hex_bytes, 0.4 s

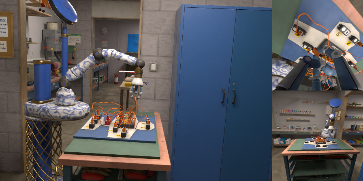R 10 353 1929, -9 99 -5, 4 -5 -100, 21, tips 0 28 102, 12 1 146, -15 2 148. Base. Camera 555, 1 15 99, 100 -4 0

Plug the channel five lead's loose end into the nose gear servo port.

B48BDF88B25693A9E1F4D800800800800800800800800800800800800
